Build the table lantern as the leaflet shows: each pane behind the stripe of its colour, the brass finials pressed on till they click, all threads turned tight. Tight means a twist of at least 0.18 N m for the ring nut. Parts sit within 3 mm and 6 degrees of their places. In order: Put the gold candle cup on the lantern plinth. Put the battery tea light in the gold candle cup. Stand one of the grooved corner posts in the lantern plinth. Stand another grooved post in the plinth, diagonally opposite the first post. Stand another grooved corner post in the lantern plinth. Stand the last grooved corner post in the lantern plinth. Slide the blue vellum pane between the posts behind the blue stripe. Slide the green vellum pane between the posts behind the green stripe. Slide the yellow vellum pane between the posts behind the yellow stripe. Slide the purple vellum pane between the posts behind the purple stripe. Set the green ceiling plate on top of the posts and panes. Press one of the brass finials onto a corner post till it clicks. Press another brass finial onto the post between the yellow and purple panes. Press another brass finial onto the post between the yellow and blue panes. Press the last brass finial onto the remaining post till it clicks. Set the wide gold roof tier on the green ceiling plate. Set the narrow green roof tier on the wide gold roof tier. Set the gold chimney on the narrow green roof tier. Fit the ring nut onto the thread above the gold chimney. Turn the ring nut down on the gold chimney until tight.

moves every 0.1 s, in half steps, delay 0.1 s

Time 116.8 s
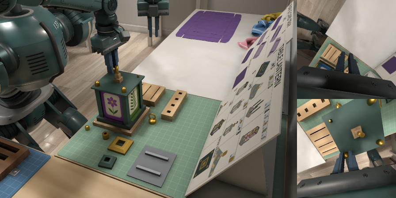C535 R466603440501600500442501418014e420525385 L501593488501600500600499501011e476555557

R498522500
hold
hold
R499512498
R499502498500500502510
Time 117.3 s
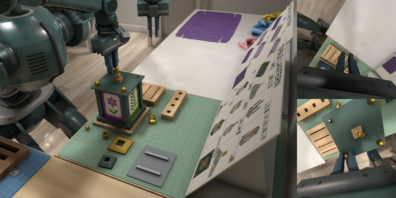C535 R466604440501600500442500418013e420525385 L501593488501600500600499501011e476555557

R499502498500500502509
hold
R500502500
R500496500
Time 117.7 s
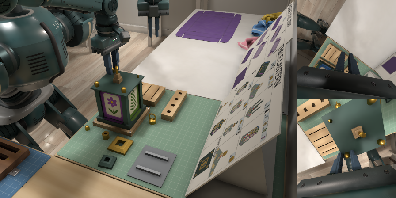C535 R466604440500600500442500418022e420526385 L501593488501600500600499501011e475555557

R500474500
R497448495502506500500e478482497
R479446476507534506500e460476480
R460460453512564511506
